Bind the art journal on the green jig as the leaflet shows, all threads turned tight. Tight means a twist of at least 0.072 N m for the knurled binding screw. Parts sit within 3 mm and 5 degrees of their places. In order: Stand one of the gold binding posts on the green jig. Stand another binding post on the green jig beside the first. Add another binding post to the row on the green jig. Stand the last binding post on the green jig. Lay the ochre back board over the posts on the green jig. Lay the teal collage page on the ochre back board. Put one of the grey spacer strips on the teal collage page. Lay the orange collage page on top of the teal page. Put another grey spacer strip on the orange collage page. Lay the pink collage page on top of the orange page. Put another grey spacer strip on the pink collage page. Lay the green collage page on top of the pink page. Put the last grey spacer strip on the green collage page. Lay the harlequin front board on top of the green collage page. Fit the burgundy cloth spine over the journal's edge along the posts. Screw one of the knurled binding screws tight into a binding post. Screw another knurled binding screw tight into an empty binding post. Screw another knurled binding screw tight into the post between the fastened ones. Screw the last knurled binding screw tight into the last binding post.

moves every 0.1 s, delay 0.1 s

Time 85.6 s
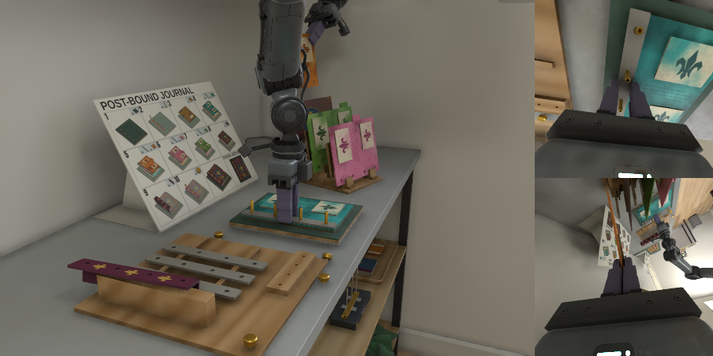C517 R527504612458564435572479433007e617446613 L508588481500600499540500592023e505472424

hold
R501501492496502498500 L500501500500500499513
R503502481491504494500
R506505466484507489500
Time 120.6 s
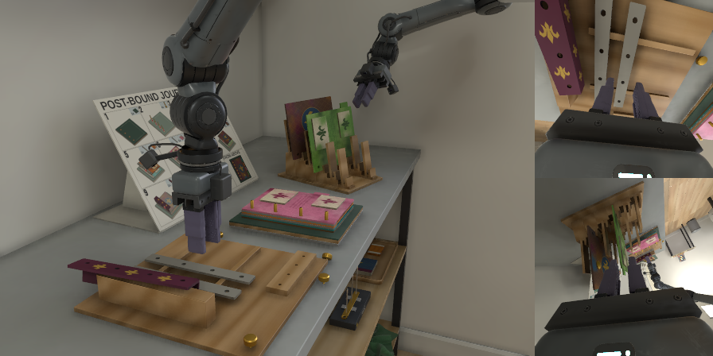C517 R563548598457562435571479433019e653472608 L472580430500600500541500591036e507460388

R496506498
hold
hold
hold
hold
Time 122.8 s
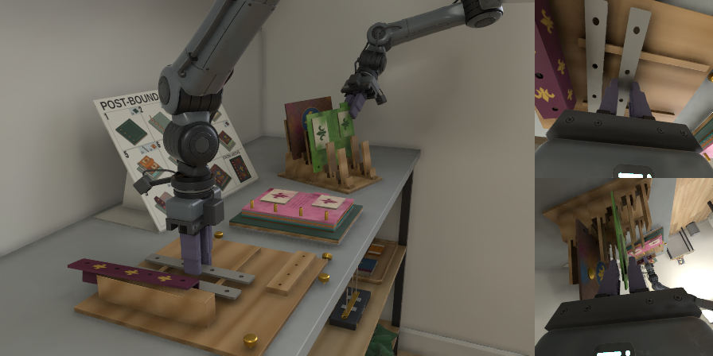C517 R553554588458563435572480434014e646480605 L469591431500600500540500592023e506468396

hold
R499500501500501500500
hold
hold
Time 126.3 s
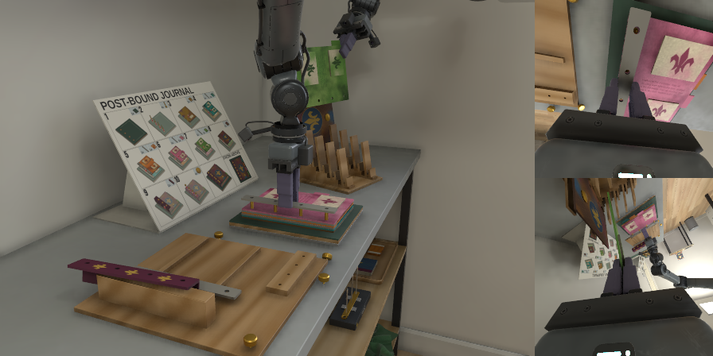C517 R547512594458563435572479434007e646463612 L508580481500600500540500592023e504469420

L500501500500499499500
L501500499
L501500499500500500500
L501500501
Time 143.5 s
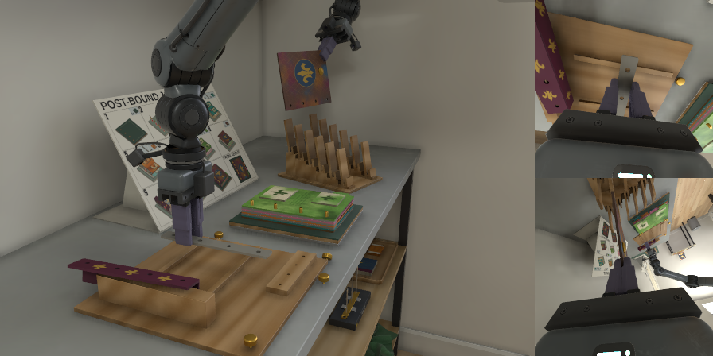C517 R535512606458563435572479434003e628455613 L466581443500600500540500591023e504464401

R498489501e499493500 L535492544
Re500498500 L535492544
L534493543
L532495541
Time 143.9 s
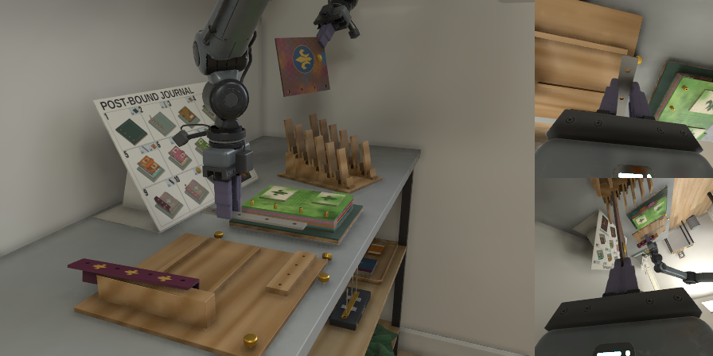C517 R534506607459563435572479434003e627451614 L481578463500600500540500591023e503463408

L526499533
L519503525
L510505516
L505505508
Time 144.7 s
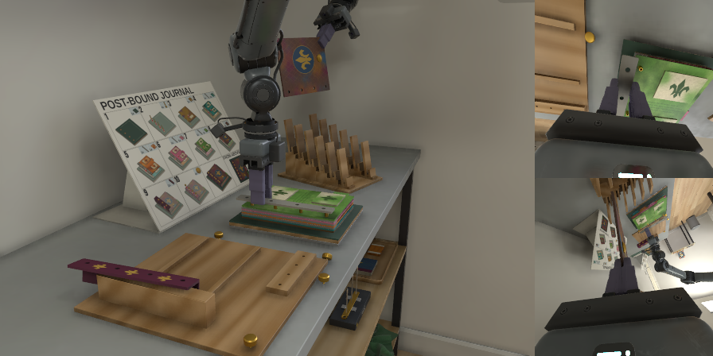C517 R534506607458563435572479434003e627451614 L494578481500600500540500592023e504467421

hold
hold
L503501506500500499500
L506503511
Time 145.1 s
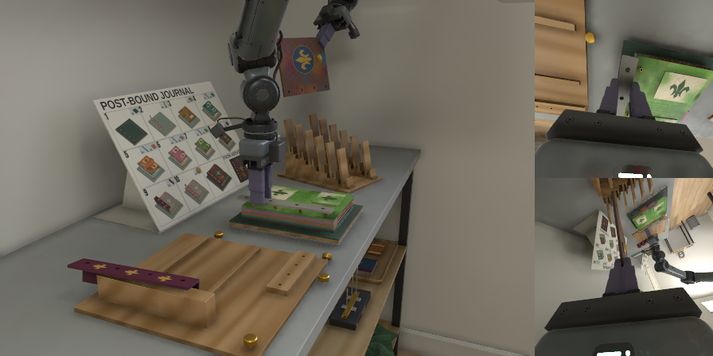C517 R534506607458563435572479434003e627451614 L495579481501600500540500591023e504467421

L506504512
L505503510
L503503506
L501504502
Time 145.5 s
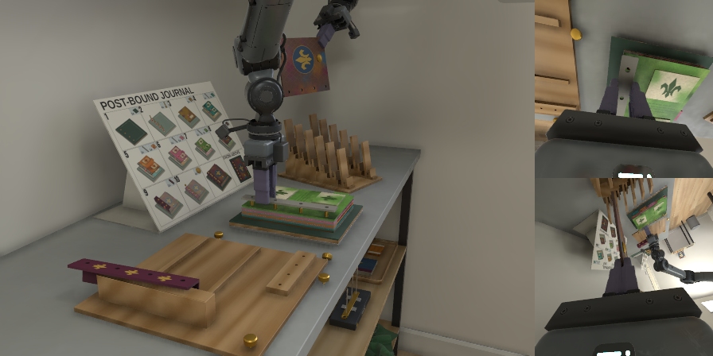C517 R534506607458563435572479434003e627451614 L497580486501600500540500591023e505469425

L500503500
L499502500
L499501500
L501501499
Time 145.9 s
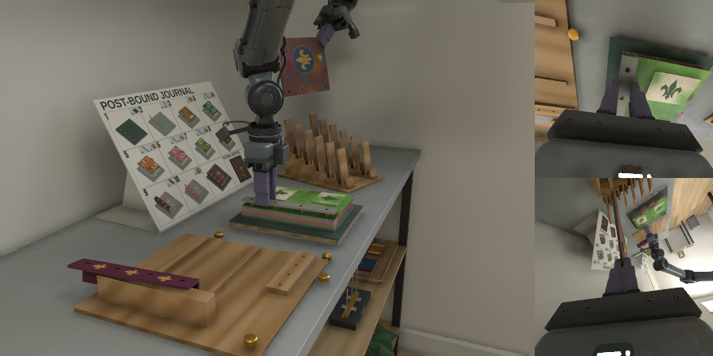C517 R534506607458563435572479434003e627451614 L497581486501600500540500591023e505470426

hold
L501500501500501500500
L500500501
hold
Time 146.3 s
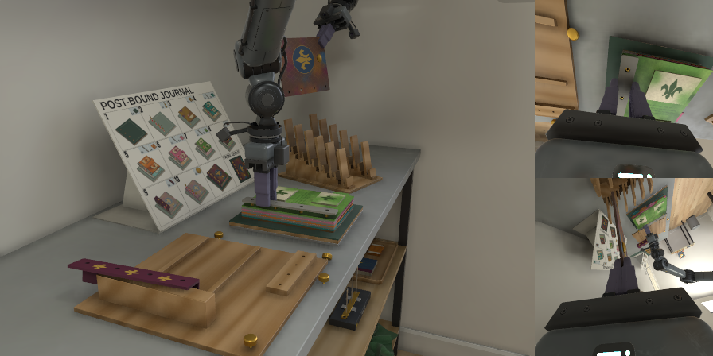C517 R534506607458563435572479434003e627451614 L497581486501600500541500591023e505470426

L499500500500499500500
L499501500
L500504500
L500507500
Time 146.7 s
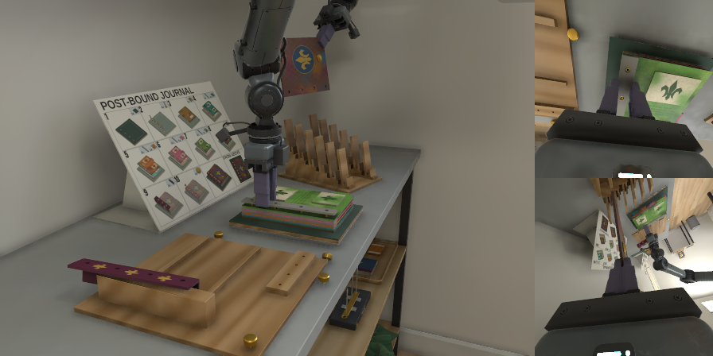C517 R534506607458563435572479434003e627451614 L497582486501600500540500591023e505470426

L500505500
hold
hold
R501501492495502498500 L500501500500500500513
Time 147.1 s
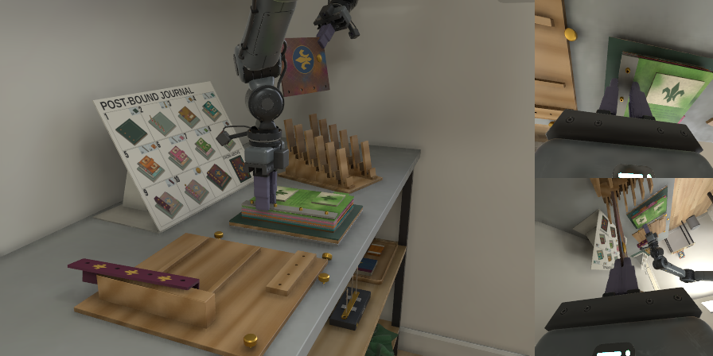C517 R534506607458563435572479434003e627451614 L497583486501600500540500591023e506471426

R502502482490504494500
R504505467484507488500
R505506453477509484500
R506508443473510480500
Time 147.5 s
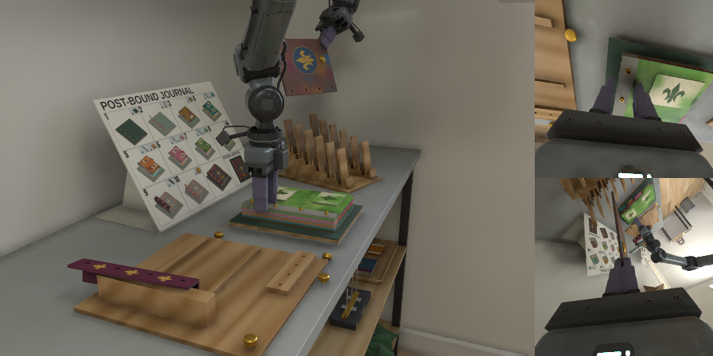C517 R535507596461556427562458434003e630454614 L496583486501600500540500592036e506471426

R506509440472510477500 L501500499
R505513440473510479500 L501496498e498494500
R502519442476512483500 L502490496
R498525446480514489500 L504481489
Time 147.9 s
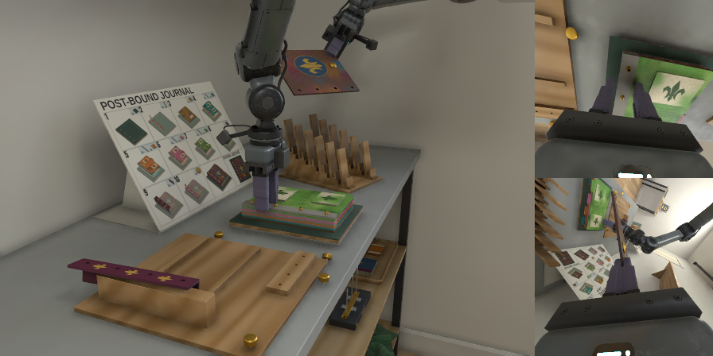C517 R537513570463536414532419452003e636464612 L497582485501600500540500591036e505470426

R495530449484515493500e521526489 L508474478
R494533450486516495500 L512470466
R493534451486517496500 L516471458
R493535451486517497500 L517479455500500500500
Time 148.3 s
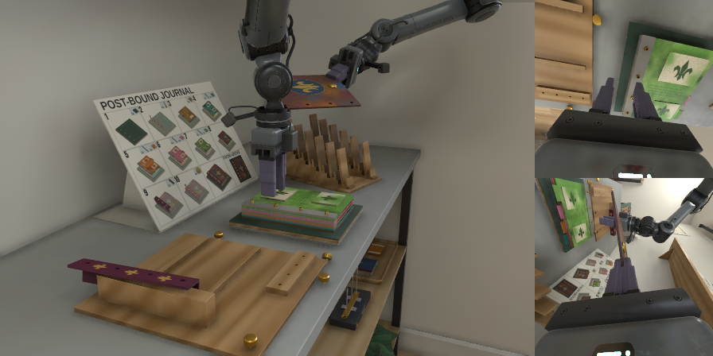C517 R535526547447521418513406468003e644477607 L501570474501600500540500592036e503463414

R494535452486516497500 L516488457
R494535452485516498500 L513496467
R496536453486516498500 L509500479
R501538457489518499500 L504501490
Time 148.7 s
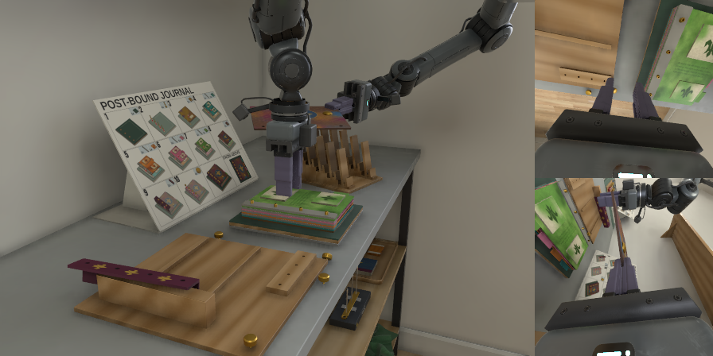C517 R533541526428506430503401488003e648496595 L508566457500600500540500591036e505458395

R508540463494521499500e518537453 L501500498500500500500
R516542470499524498500e523530451 L500500500
R520543475503524498500
R517540479504518499500
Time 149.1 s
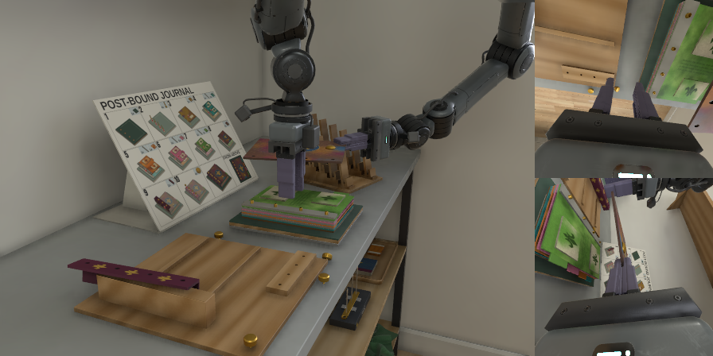C517 R537559511410504457498400495003e656513575 L508566456500600500540500591036e505458393

R510534483503512499500
R502523490502507499500
R499514494
R499506497
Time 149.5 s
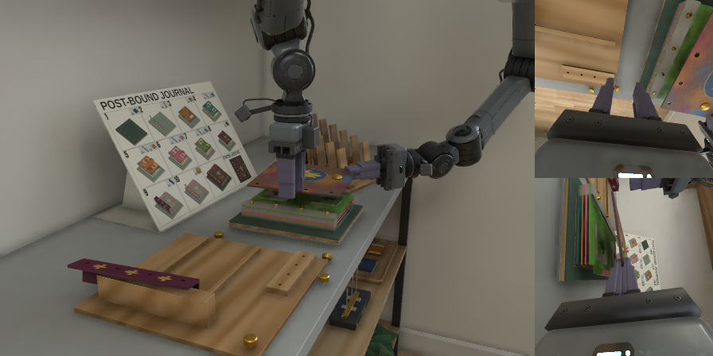C517 R541572504404506473495400492003e660520557 L508566456500600500540500592036e505458393

R500502499
hold
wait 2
R498501496
R496503492500499501500
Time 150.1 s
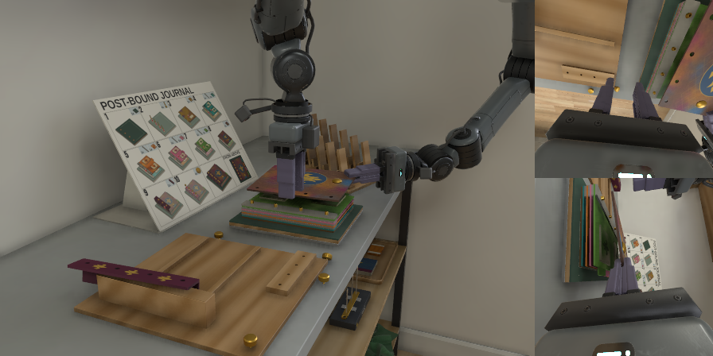C517 R541573504404507472495400492003e660521556 L508566456500600500540500591036e505458393

R494506489
R494507489
R496506492
R499505496
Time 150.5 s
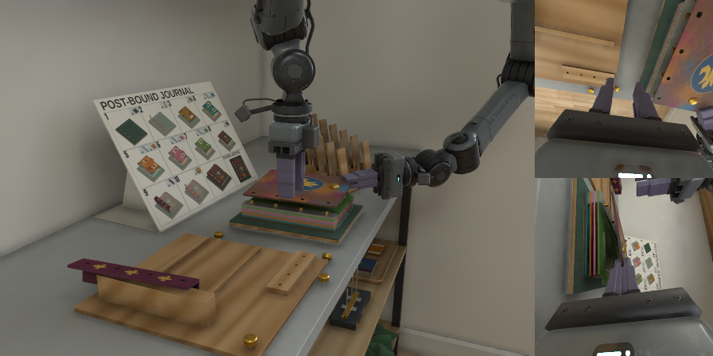C517 R539575500404506472496400492003e657523552 L508566456500600500540500592036e505458393

hold
hold
hold
hold
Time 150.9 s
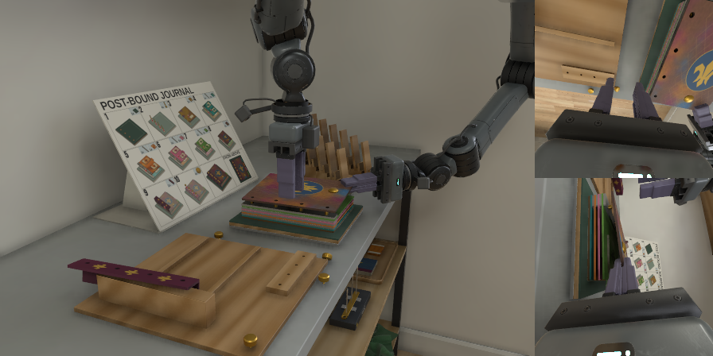C517 R538577499404506472496400492003e656523551 L508566456500600500540500591036e505458393

hold
R500501500
R499502500501501500500
R499502500
R499502500
R500501500
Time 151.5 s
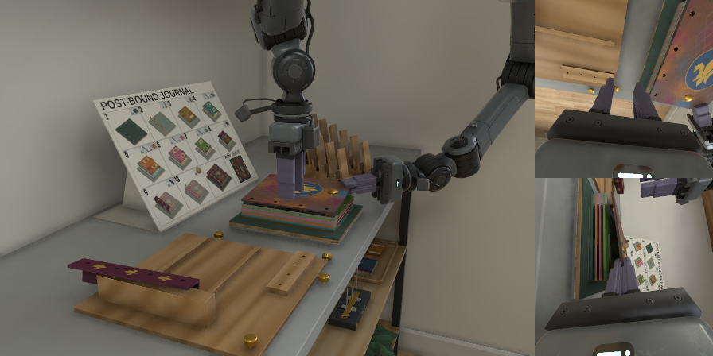C517 R538577499404507472495401491003e656524550 L508566456500600500540500592036e505458393

R501500499
hold
R501500500
R500500501
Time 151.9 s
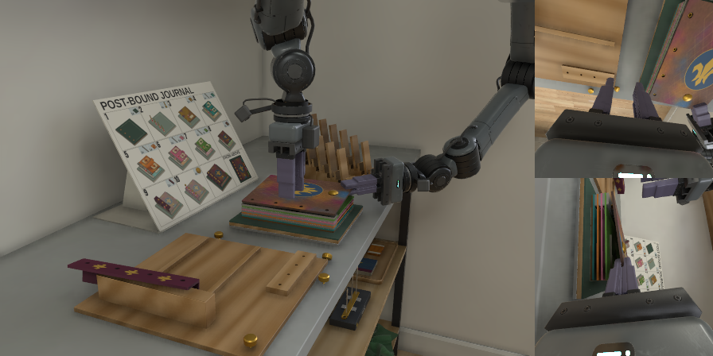C517 R538578499404507473495401491003e656524550 L508566456500600500540500592036e505458393

hold
R499500501
R499501500
hold
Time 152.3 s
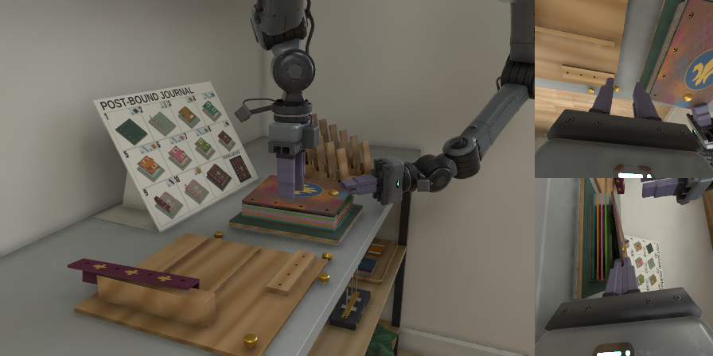C517 R538578499404507472495401491003e656524550 L508566456500600500540500592036e505458393

hold
R501501500
hold
R500501500
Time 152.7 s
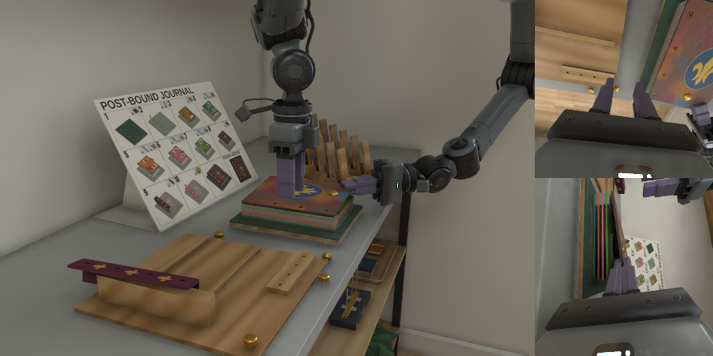C517 R538578499404507472496401491003e655524550 L508566456500600500540500592036e505458393

hold
hold
hold
L499504506
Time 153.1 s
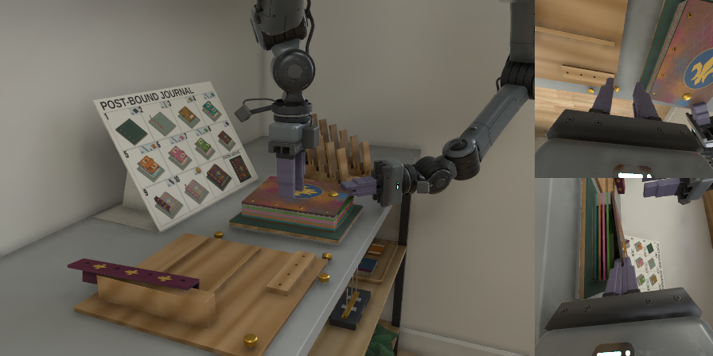C517 R538579499404507472496400491003e655524550 L508566456500600500540500592036e505458393

L498508512
L498513521
L497517527
L496519530
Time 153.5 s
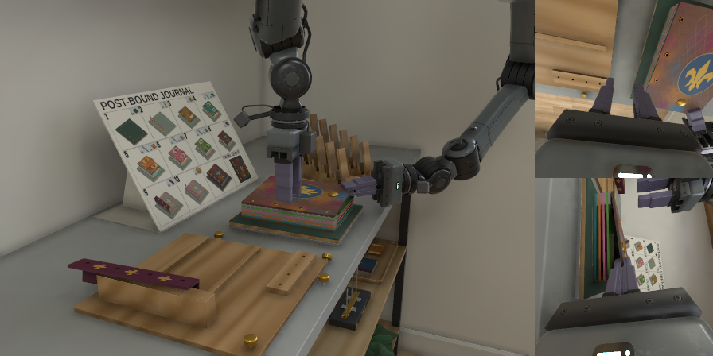C517 R538579499404507472496400491003e655524550 L507571464500600500540500592036e504463402

L496519529
L496514523
L498510515e500504519
L499508507
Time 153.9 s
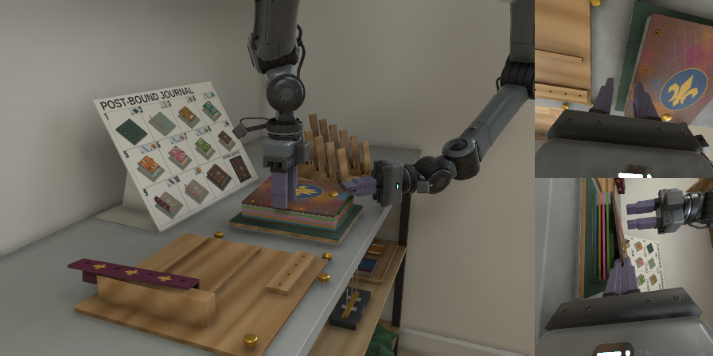C517 R538579499404507472496400491003e655524550 L506578474500600500540500592036e504467412

L499508502
L500507499
R500500500500500500510 L500506500
hold
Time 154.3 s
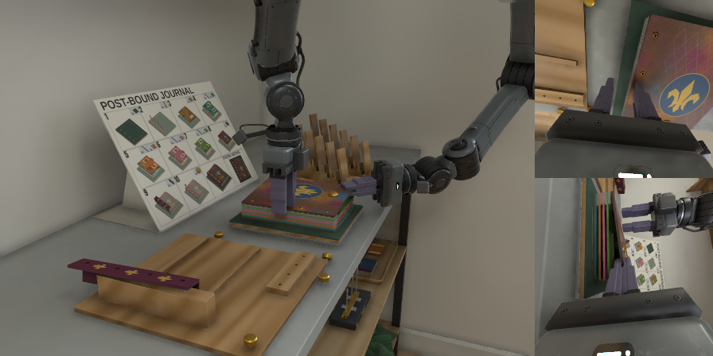C517 R538579499404507472496400491003e655524550 L506581475500600500540500591036e504468415

hold
hold
hold
hold
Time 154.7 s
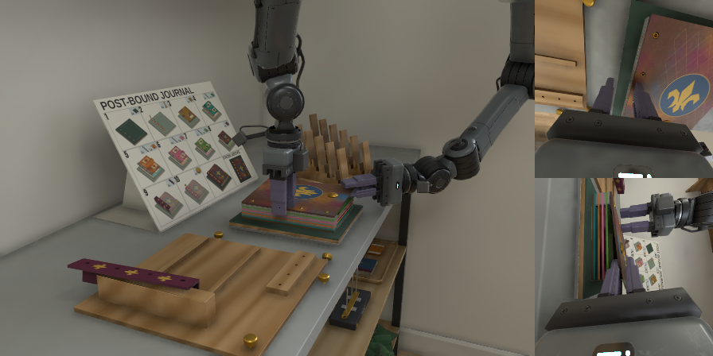C517 R538578499404506472496400491013e655524550 L505581475500600500540500591035e504469415

hold
R500500500
R502499500
R509499502
R517499505
R520500506
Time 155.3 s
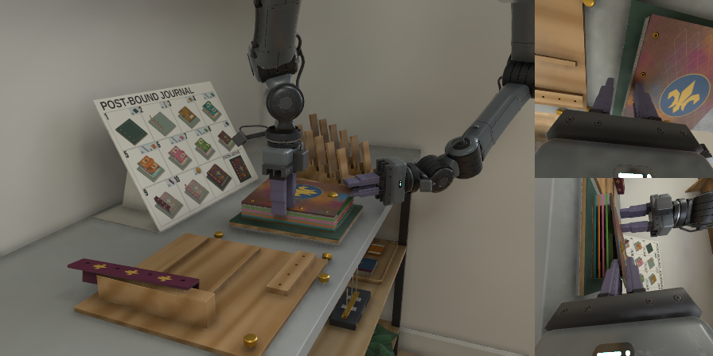C517 R541578500404507472496400491014e657523551 L505581475500600500540500591036e504469415

R518500506
R514500504
R511500503
hold
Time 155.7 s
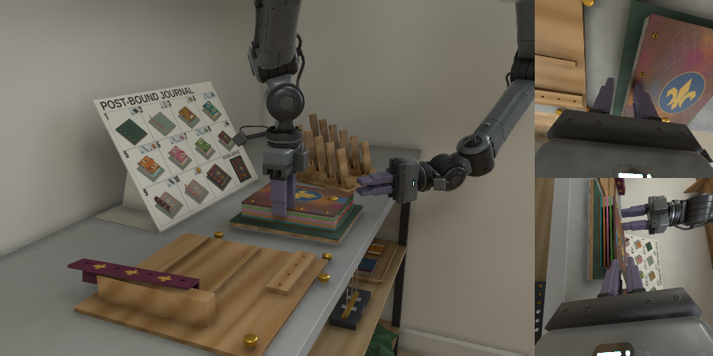C517 R548578502404507472495401491013e662521553 L506581475500600500540500592036e504469415

R501500501
hold
hold
R503495501e501498506 L500496498
